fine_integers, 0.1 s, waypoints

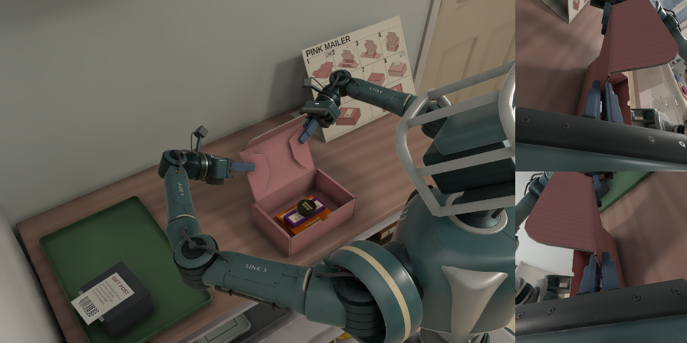R 573 -61 164, -28 88 -38, 88 7 -47, 5. L 560 119 161, -16 -92 -36, -88 -4 48, 5. Base. Camera -245 635 1021, 61 -41 -68, -56 -83 0
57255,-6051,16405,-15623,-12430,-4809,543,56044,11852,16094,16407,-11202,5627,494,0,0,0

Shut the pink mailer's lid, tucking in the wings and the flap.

56147,-5901,16905,-15622,-13466,-6017,0,54655,11589,16594,16376,-12211,6871,0,-15,3,2
